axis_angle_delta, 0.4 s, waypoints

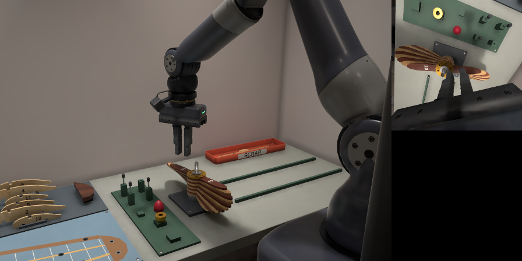R 511 127 142, 1 0 -100, 82 57 1, 15. Base. Camera -277 539 476, 83 -47 -30, -50 -87 0

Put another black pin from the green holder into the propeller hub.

position: 3.0 11.3 -1.6; rotation: 0.61 0.79 0.04 0.1
base: 0.0 0.0 0.0
